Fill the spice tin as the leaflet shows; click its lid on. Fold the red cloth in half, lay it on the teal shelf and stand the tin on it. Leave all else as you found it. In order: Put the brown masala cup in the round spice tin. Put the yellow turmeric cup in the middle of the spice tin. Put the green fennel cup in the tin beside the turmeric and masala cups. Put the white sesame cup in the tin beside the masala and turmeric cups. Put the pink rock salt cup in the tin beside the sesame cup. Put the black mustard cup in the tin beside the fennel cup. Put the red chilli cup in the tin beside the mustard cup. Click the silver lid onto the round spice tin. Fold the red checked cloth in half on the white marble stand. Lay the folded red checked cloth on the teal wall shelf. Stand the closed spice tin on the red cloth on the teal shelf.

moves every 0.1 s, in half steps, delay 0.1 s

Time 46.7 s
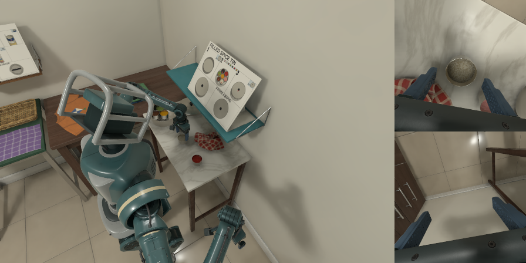C548 R536721315515599509449500586110e490669245 L478754471500600500435500576082e408682492

L500530500
L500528500
L500520500
L500510500500500500475
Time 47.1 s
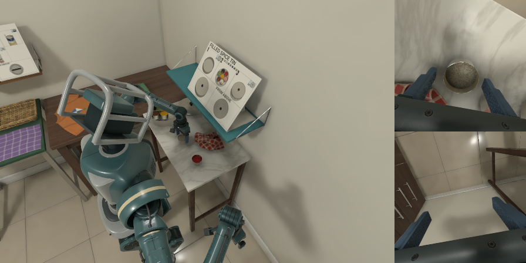C548 R536721315515599509449500586110e490669245 L478760471500600500435500576082e409684492

L500504500
hold
hold
hold
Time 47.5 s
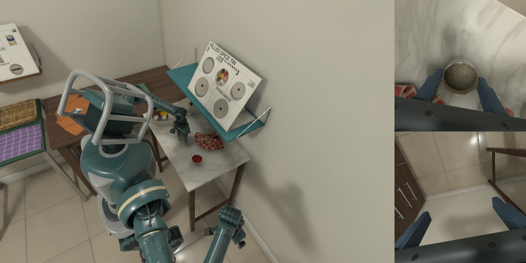C548 R536721315515599509449500586110e490669245 L478761471500600500435500576061e409685492

hold
L498498501500500500494
L499488503
L494474506499498498500
L475458525500490500500
L453450548500484500500
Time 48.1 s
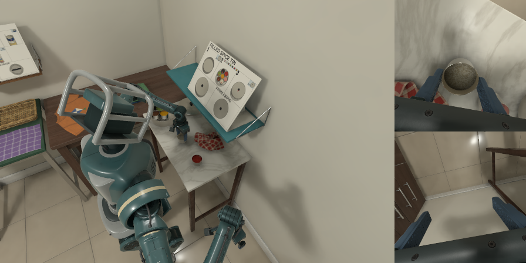C548 R536721315515599509449500586110e490669245 L477757472500600500434500575061e407684492

L436446566500478500500
L424446574500474500500
L417458581500472500500
L416472583501472502500
